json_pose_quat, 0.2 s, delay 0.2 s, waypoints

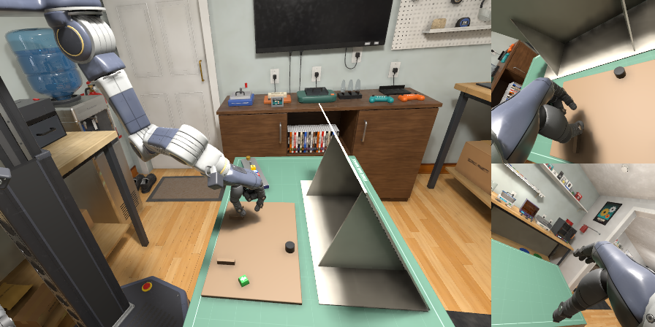R 485 -237 250, 64 -5 -77, 76 -6 64, 96, tips 15 -12 123, 21 106 124, 4 106 125, -13 107 122, -28 104 102. L 510 196 60, 2 2 -100, -69 -72 -3, 12, tips 15 -28 124, 15 -66 125, 6 -43 74, -10 -41 66, -22 -39 59. Base. Camera 734 -234 471, -40 77 -49, 90 43 -7
{"right": {"position": [0.485, -0.237, 0.250], "rotation": [0.250, 0.688, 0.640, 0.233], "gripper": 0.096, "thumb": [0.015, -0.012, 0.123], "index": [0.021, 0.106, 0.124], "middle": [0.004, 0.106, 0.125], "ring": [-0.013, 0.107, 0.122], "little": [-0.028, 0.104, 0.102]}, "left": {"position": [0.510, 0.196, 0.060], "rotation": [0.014, -0.927, 0.374, -0.007], "gripper": 0.012, "thumb": [0.015, -0.028, 0.124], "index": [0.015, -0.066, 0.125], "middle": [0.006, -0.043, 0.074], "ring": [-0.010, -0.041, 0.066], "little": [-0.022, -0.039, 0.059]}, "base": [0.000, 0.000, 0.000]}

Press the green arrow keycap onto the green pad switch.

{"right": {"rotation": [0.251, 0.691, 0.638, 0.230]}, "left": {"position": [0.548, 0.092, 0.060], "rotation": [0.003, -0.940, 0.342, -0.002], "gripper": 0.013, "middle": [0.006, -0.044, 0.073], "little": [-0.021, -0.039, 0.059]}}
